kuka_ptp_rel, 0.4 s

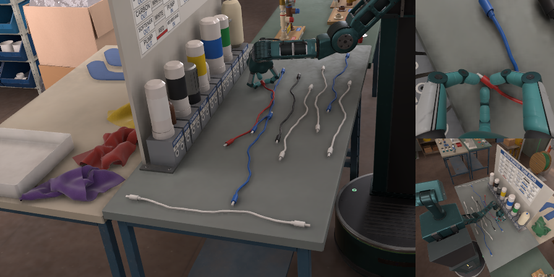R joints 71 39 55 -62 -86 -105, 101 -530 7, -39 -8 -92, 78 50 -37, 21, tips 0 -19 136, 17 10 136, -16 9 136. Torso joints 661. Base. Camera 1872 -43 850, -80 -33 -50, -32 94 -12

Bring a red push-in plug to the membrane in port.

PTP_REL {A1 -3.22, A2 -6.63, A3 6.12, A4 -8.39, A5 5.47, A6 5.86}
GRIP(21.5)
